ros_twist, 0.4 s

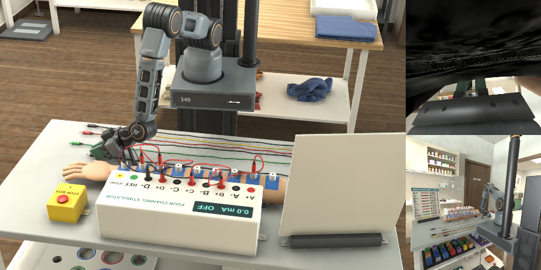R 453 -303 23, -6 -84 -53, 100 -7 0, 10. Base. Camera 1871 183 1035, -83 -8 -54, -10 99 0

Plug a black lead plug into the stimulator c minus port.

twist: {linear: {x: 0.005, y: 0.061, z: 0.104}, angular: {x: 0.18, y: -0.17, z: -0.16}}
gripper: {position: 0.000}
cmd_vel: {linear: {x: 0.000, y: 0.000}, angular: {z: 0.000}}
